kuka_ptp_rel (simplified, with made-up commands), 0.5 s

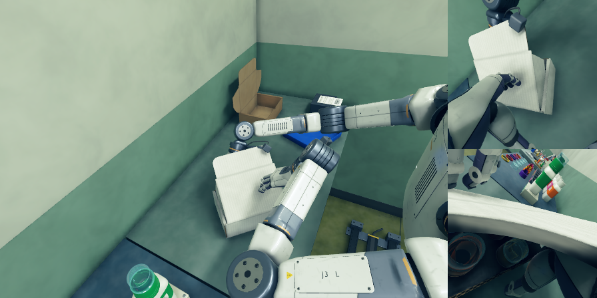R joints 57 18 -59 61 92 -64 -64, 619 -10 847, 4 14 -99, 1 99 14, 89, tips 15 -5 124, 24 99 125, 7 98 125, -10 40 66, -21 39 59. L joints 64 21 -79 123 40 -101 85, 414 -14 925, -14 -1 -99, -98 12 13, 96, tips 15 25 116, 23 -112 119, 4 -120 117, -12 -120 113, -28 -116 93. Torso joints 703. Base. Camera 283 508 1564, 43 -64 -64, -87 -49 -9

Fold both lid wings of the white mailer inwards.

R: PTP_REL {A1 -0.11, A2 -0.51, A3 0.02, A4 -1.12, A5 0.06, A6 0.09, A7 -0.76}
R: GRIP(87.7)
R: SET_thumb({thumb_x 0.0, thumb_y 2.6, thumb_z 0.0})
R: SET_index({index_x -0.2, index_y -2.3, index_z -0.4})
R: SET_middle({middle_x -0.5, middle_y -1.0, middle_z 0.5})
L: PTP_REL {A1 -0.01, A2 0.15, A3 0.05, A4 -0.19, A5 0.08, A6 0.27, A7 -0.20}
L: SET_index({index_x -2.2, index_y -6.3, index_z -2.3})
